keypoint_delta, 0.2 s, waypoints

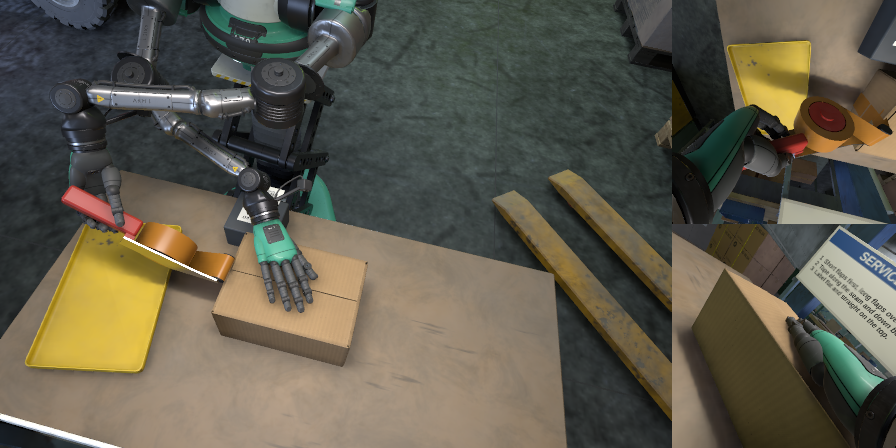R -34 805 393, 12 91 -41, 39 -42 -82, 28, tips 51 106 75, 27 144 96, 4 154 101, -18 145 97, -40 123 85. L -337 656 427, 43 40 -81, 43 -88 -21, 16, tips 11 -31 124, 22 -62 125, 4 -62 125, -13 -54 121, -27 -57 109. Base. Camera 875, 7 83 56, 100 -8 0

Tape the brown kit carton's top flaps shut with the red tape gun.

R499505498497500500494506507t502498501i501495505m500498502r500500501l500500500 L521488494493515503506489497t497463481i498524489m500512496r501504498l500501500 B500500500
